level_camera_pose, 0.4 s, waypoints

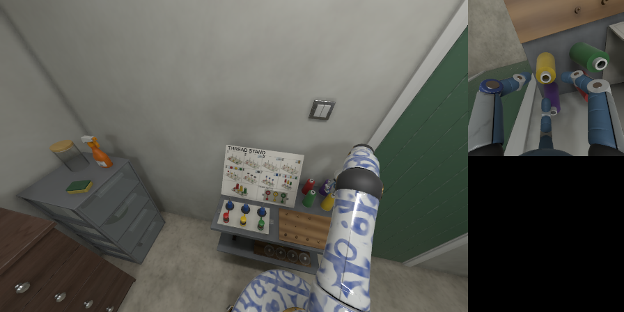R 517 649 490, 0 100 0, -54 0 84, 56, tips 0 -36 147, 31 18 147, -31 18 146. Base. Camera 785, 0 65 76, 100 0 0
R629662373500600500446500584056t500500500i500500500m500500500 B500500500

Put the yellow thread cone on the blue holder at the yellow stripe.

R629674371500600500446500584056
